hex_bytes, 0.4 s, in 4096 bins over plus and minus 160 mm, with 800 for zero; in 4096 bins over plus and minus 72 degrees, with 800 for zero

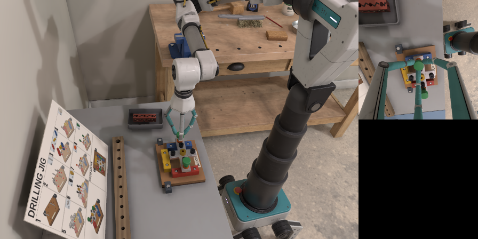R 46 841 742, 0 100 -1, 88 0 -48, 23, tips 0 -17 199, 17 9 199, -16 9 199. Camera 944, 4 72 70, 100 -5 0

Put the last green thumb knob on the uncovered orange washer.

8047FC8048067FCDC0F398008008007F17F78008107EB7FD
